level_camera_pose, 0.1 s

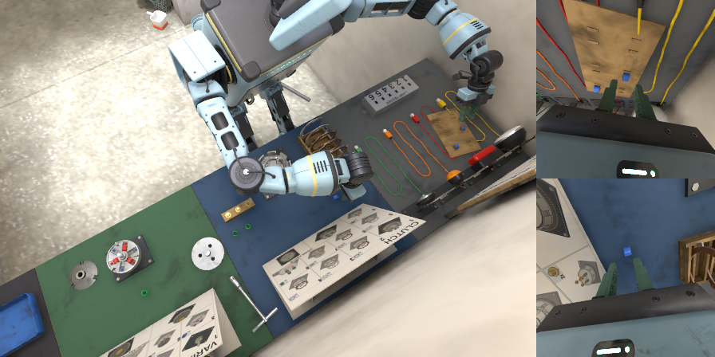R 241 982 341, 0 100 0, -44 0 90, 29. L 742 987 645, 13 91 -40, 96 -2 28, 30. Base. Camera 1053, -1 93 37, 100 1 0
R560746335500600500456500590029 L685747411513591460596498528030 B500500500

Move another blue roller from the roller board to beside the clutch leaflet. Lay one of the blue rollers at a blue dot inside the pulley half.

R560747335 L686748411513591460596499528030
